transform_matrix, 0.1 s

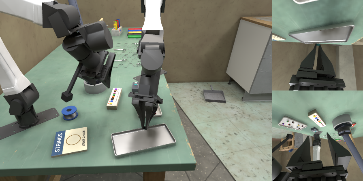R 189 -62 946, -30 59 -75, -88 -47 -2, 56. L 381 -24 866, 37 -53 -76, 83 56 2, 8. Camera 685 -298 1241, -67 53 -52, 63 78 -1
right matrix: 0.363 -0.882 -0.299 0.189 -0.660 -0.470 0.586 -0.062 -0.657 -0.015 -0.753 0.946; gripper: 0.056
left matrix: -0.417 0.830 0.370 0.381 0.641 0.557 -0.528 -0.024 -0.645 0.017 -0.764 0.866; gripper: 0.008

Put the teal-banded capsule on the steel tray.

right matrix: 0.363 -0.882 -0.299 0.189 -0.660 -0.470 0.586 -0.061 -0.658 -0.016 -0.753 0.946
left matrix: -0.418 0.830 0.370 0.388 0.641 0.558 -0.527 -0.038 -0.644 0.017 -0.765 0.852; gripper: 0.000
